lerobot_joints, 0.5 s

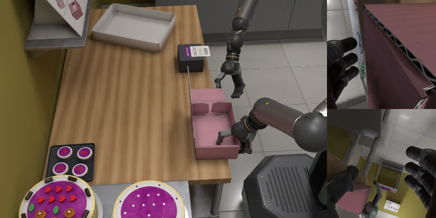R joints 63 63 -121 102 -2 14 -75, 409 -184 787, 19 73 -66, -93 -9 -37, 65, tips 0 -42 145, 23 41 147, 0 41 147, -23 41 147. L joints 81 41 -124 117 -32 -40 -35, 459 127 821, 38 -19 -90, 92 -3 40, 64, tips 0 40 145, 23 -41 147, 0 -41 147, -23 -41 146. Torso joints 801. Base. Camera 736 1036 1992, -2 -69 -73, -100 5 -2
{"right_j1.pos": 63.5, "right_j2.pos": 62.9, "right_j3.pos": -121.3, "right_j4.pos": 102.3, "right_j5.pos": -2.4, "right_j6.pos": 13.9, "right_j7.pos": -75.0, "right_grip.pos": 52, "right_thumb_x.pos": 0.0, "right_thumb_y.pos": -42.1, "right_thumb_z.pos": 145.1, "right_index_x.pos": 23.0, "right_index_y.pos": 41.1, "right_index_z.pos": 147.1, "right_middle_x.pos": 0.0, "right_middle_y.pos": 40.8, "right_middle_z.pos": 146.7, "right_ring_x.pos": -23.0, "right_ring_y.pos": 41.1, "right_ring_z.pos": 146.8, "left_j1.pos": 80.8, "left_j2.pos": 40.6, "left_j3.pos": -124.2, "left_j4.pos": 117.1, "left_j5.pos": -32.3, "left_j6.pos": -39.8, "left_j7.pos": -35.1, "left_grip.pos": 51, "left_thumb_x.pos": 0.0, "left_thumb_y.pos": 40.2, "left_thumb_z.pos": 144.6, "left_index_x.pos": 23.0, "left_index_y.pos": -41.1, "left_index_z.pos": 146.6, "left_middle_x.pos": 0.0, "left_middle_y.pos": -41.3, "left_middle_z.pos": 146.7, "left_ring_x.pos": -23.0, "left_ring_y.pos": -40.5, "left_ring_z.pos": 146.4, "t1.pos": 801.3, "forward.pos": 0.0, "left.pos": 0.0, "turn_left.pos": 0.0}

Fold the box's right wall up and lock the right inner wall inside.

{"right_j1.pos": 67.1, "right_j2.pos": 64.0, "right_j3.pos": -119.2, "right_j4.pos": 109.1, "right_j5.pos": -6.9, "right_j6.pos": 8.9, "right_j7.pos": -72.2, "right_grip.pos": 52, "right_thumb_x.pos": 0.0, "right_thumb_y.pos": -42.8, "right_thumb_z.pos": 145.2, "right_index_x.pos": 23.0, "right_index_y.pos": 40.8, "right_index_z.pos": 147.1, "right_middle_x.pos": 0.0, "right_middle_y.pos": 40.8, "right_middle_z.pos": 146.7, "right_ring_x.pos": -23.0, "right_ring_y.pos": 41.4, "right_ring_z.pos": 146.9, "left_j1.pos": 80.2, "left_j2.pos": 39.6, "left_j3.pos": -124.3, "left_j4.pos": 115.0, "left_j5.pos": -33.6, "left_j6.pos": -36.0, "left_j7.pos": -34.5, "left_grip.pos": 39, "left_thumb_x.pos": 0.0, "left_thumb_y.pos": 20.3, "left_thumb_z.pos": 142.6, "left_index_x.pos": 23.0, "left_index_y.pos": -41.6, "left_index_z.pos": 146.6, "left_middle_x.pos": 0.0, "left_middle_y.pos": -41.7, "left_middle_z.pos": 146.7, "left_ring_x.pos": -23.0, "left_ring_y.pos": -40.8, "left_ring_z.pos": 146.4, "t1.pos": 800.3, "forward.pos": 0.0, "left.pos": 0.0, "turn_left.pos": 0.0}
